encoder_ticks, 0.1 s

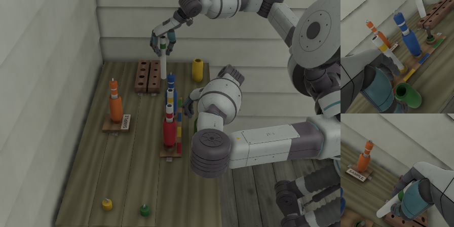R joints -25 104 72 110 80 -68 35, 729 -436 279, 1 -1 -100, 100 1 1, 16, tips 21 40 153, 34 75 155, 9 76 154. L joints 128 23 -91 129 56 -87 89, 557 -129 148, 0 0 -100, -94 33 0, 69, tips 21 -13 153, 34 -102 155, 9 -102 155. Torso joints 310. Base. Camera 626 1314 1240, 3 -80 -60, -100 -4 0
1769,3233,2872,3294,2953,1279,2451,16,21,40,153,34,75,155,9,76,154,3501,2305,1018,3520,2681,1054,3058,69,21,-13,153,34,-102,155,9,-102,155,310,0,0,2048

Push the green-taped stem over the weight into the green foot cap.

1792,3220,2872,3350,2955,1248,2489,1,24,63,145,32,62,151,8,67,150,3501,2305,1017,3520,2680,1054,3058,69,21,-13,153,34,-103,155,9,-103,155,310,0,0,2048
